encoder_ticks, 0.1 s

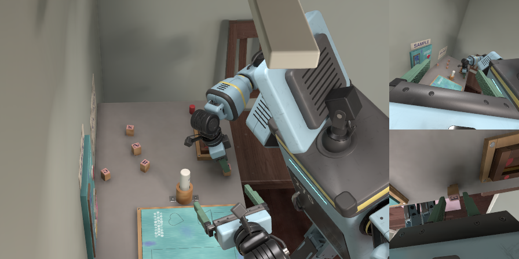R joints -46 60 43 136 77 -94 41, 133 -428 52, -35 14 -92, -33 -95 -2, 41. L joints 92 29 -26 104 -63 73 -16, 444 65 528, -8 -98 -18, -99 7 8, 110. Torso joints 440. Base. Camera 937 822 1550, -35 -65 -67, -90 44 4
1521,2733,2533,3594,2925,975,2516,41,3099,2383,1757,3227,1334,2876,1861,110,440,0,0,2048

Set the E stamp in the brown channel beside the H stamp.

1524,2735,2504,3583,2907,998,2516,38,3099,2383,1757,3228,1334,2876,1861,110,440,0,0,2048
